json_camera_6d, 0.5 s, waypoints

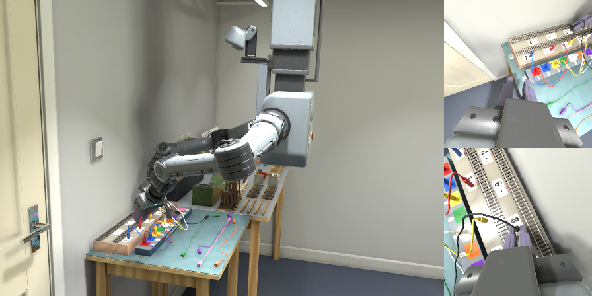R -363 273 1951, -29 91 -29, -87 -12 48, 10. L -291 242 1506, -49 65 59, 70 -12 71, 22. Base. Camera 735, 3 -98 -20
{"right": {"position": [-0.363, 0.273, 1.951], "rotation": [-0.399, -0.389, -0.830, -0.871, -0.122, 0.476], "gripper": 0.010}, "left": {"position": [-0.291, 0.242, 1.506], "rotation": [-0.525, -0.754, 0.395, 0.699, -0.117, 0.705], "gripper": 0.022}, "base": [0.000, 0.000, 0.000]}

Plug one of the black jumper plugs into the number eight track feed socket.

{"right": {"position": [-0.359, 0.291, 1.956], "rotation": [-0.411, -0.371, -0.833, -0.870, -0.112, 0.480], "gripper": 0.000}, "left": {"position": [-0.291, 0.242, 1.505], "rotation": [-0.526, -0.753, 0.395, 0.699, -0.118, 0.705], "gripper": 0.022}, "base": [0.000, 0.000, 0.000]}
